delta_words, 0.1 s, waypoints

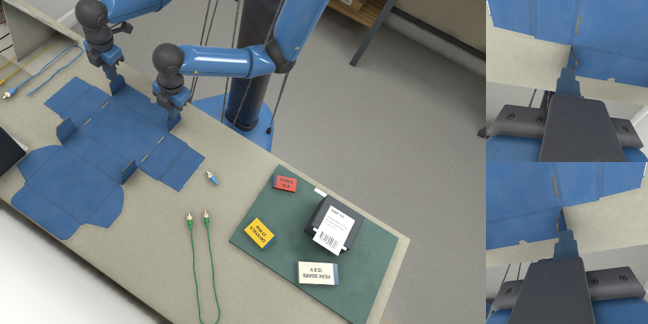R -292 851 683, 0 100 0, -85 0 53, 0. L -94 850 560, 0 100 -1, -85 1 53, 0. Base. Camera 1754, 12 89 43, 99 -13 0

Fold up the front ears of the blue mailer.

R right 28 down 16 near 18 tipaway 0 L left 29 down 14 away 17 cw 1 B500500500
